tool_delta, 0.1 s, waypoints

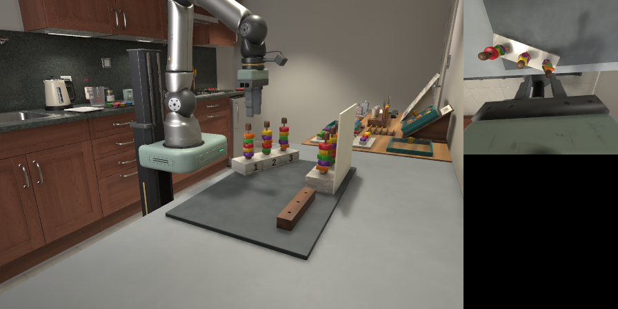R 63 123 871, 1 100 2, -51 2 -86, 38. Base. Camera 314, 0 28 96, 100 2 0

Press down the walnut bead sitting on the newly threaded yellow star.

R515469501498501500500 B500499500
